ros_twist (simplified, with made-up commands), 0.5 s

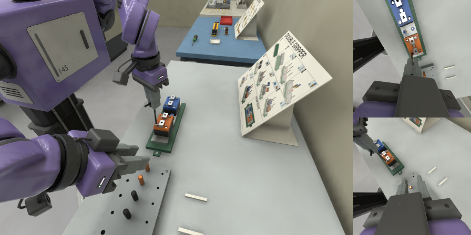R 450 -249 187, 33 63 -71, 88 -47 -1, 26. L 407 -47 167, 3 5 -100, 88 -47 0, 4. Base. Camera 580 -408 471, -20 71 -68, 96 27 0

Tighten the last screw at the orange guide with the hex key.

right_twist: {linear: {x: 0.000, y: 0.000, z: 0.000}, angular: {x: 0.00, y: 0.00, z: 0.00}}
right_gripper: {position: 0.026}
left_twist: {linear: {x: -0.001, y: 0.001, z: -0.013}, angular: {x: 0.00, y: 0.00, z: 0.00}}
left_gripper: {position: 0.000}
cmd_vel: {linear: {x: 0.000, y: 0.000}, angular: {z: 0.000}}
